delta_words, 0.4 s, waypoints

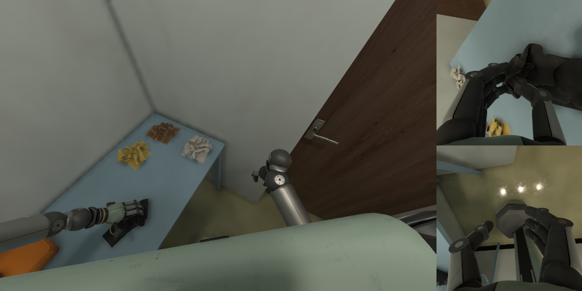R 219 723 293, 0 100 2, 85 1 -52, 57, tips 0 -38 145, 23 36 147, 0 36 147, -23 36 147. L -380 801 189, 52 79 31, -69 61 -40, 2, tips 0 6 143, 23 -7 145, 0 -13 147, -23 -6 145. Base. Head -9 54. Camera 1658, 0 81 58, 100 0 0

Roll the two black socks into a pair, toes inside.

R right 0 open 1t500500500i500501500m500500500r500500500 L left 20 down 11 near 12 tipaway 7 ccw 8 tipright 10 close 2t500495498i500502499m500507497r500500500 B500500500
